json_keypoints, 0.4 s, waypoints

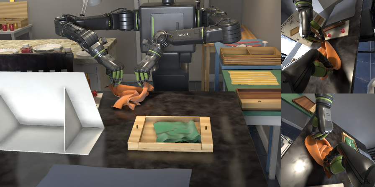R 444 -199 996, 0 1 -100, 22 97 1, 0, tips 17 33 123, 22 45 124, 5 40 122, -10 43 56, -22 42 51. L 370 -95 966, 1 0 -100, -71 70 0, 0, tips 14 -33 127, 24 -45 124, 7 -47 125, -10 -42 56, -22 -41 51. Base. Camera 1834 127 1482, -92 -15 -35, -14 99 -4
{"right": {"points": [444.4, -199.5, 1116.2, 442.2, -208.3, 996.1, 446.7, -188.8, 996.3], "thumb": [16.6, 33.3, 122.8], "index": [22.3, 45.3, 124.0], "middle": [5.3, 40.4, 122.0], "ring": [-10.1, 42.7, 56.0], "little": [-21.7, 41.7, 51.1]}, "left": {"points": [369.0, -94.8, 1085.9, 362.6, -87.9, 965.9, 376.8, -101.9, 965.9], "thumb": [14.1, -32.8, 126.7], "index": [23.9, -45.2, 124.0], "middle": [6.7, -46.5, 125.3], "ring": [-10.2, -41.7, 56.4], "little": [-21.8, -41.5, 51.4]}, "base": [0.0, 0.0, 0.000]}

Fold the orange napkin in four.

{"right": {"points": [437.3, -194.2, 1144.9, 434.6, -203.0, 1024.9, 441.7, -184.2, 1025.0], "thumb": [19.3, 62.0, 109.9], "index": [18.1, 31.2, 116.6], "middle": [4.1, 31.1, 115.4], "ring": [-10.5, 42.3, 56.4], "little": [-21.3, 41.5, 51.3]}, "left": {"points": [378.7, -73.6, 1129.1, 371.8, -67.3, 1009.1, 386.9, -80.4, 1009.2], "thumb": [19.1, -77.4, 105.9], "index": [17.5, -31.6, 116.7], "middle": [3.5, -30.9, 115.6], "ring": [-9.8, -42.9, 55.9], "little": [-21.4, -41.6, 51.2]}, "base": [0.0, 0.1, 0.000]}
